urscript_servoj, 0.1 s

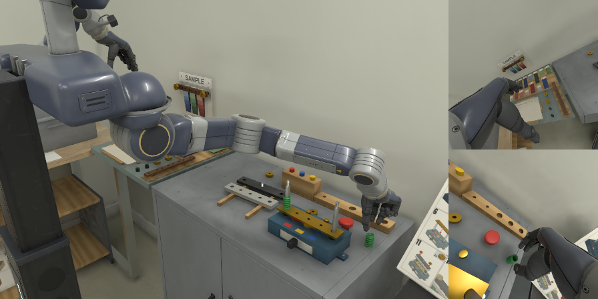R joints 4 75 88 64 -40 -74 -77, 575 -478 979, -1 1 -100, 100 2 -1, 34, tips 15 22 125, 24 71 126, 6 71 125, -10 40 66, -22 39 60. L joints 88 98 -31 118 98 -112 48, 323 329 1303, 0 -1 -100, -97 -26 0, 96, tips 15 12 123, 21 -106 124, 4 -106 125, -13 -107 122, -28 -104 102. Torso joints 672. Base. Camera -254 -840 1555, 60 69 -40, 75 -67 -2
servoj([0.0754, 1.3009, 1.5443, 1.1128, -0.6920, -1.2933, -1.3365]) # right
rq_move(164) # right
set_thumb([0.015, 0.022, 0.125]) # right
set_index([0.024, 0.071, 0.126]) # right
set_middle([0.006, 0.071, 0.125]) # right
set_ring([-0.010, 0.040, 0.066]) # right
set_little([-0.022, 0.039, 0.060]) # right
servoj([1.5306, 1.7101, -0.5451, 2.0657, 1.7173, -1.9620, 0.8423]) # left
rq_move(0) # left
set_thumb([0.015, 0.012, 0.123]) # left
set_index([0.021, -0.106, 0.124]) # left
set_middle([0.004, -0.106, 0.125]) # left
set_ring([-0.013, -0.107, 0.122]) # left
set_little([-0.028, -0.104, 0.102]) # left
set_torso([0.672])
set_base([0.000, 0.000, 0.0000])

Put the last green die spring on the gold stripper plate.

servoj([0.0802, 1.2770, 1.5522, 1.0942, -0.6669, -1.2639, -1.3453]) # right
set_middle([0.007, 0.071, 0.125]) # right
set_little([-0.021, 0.039, 0.059]) # right
set_base([0.000, 0.000, 0.0002])
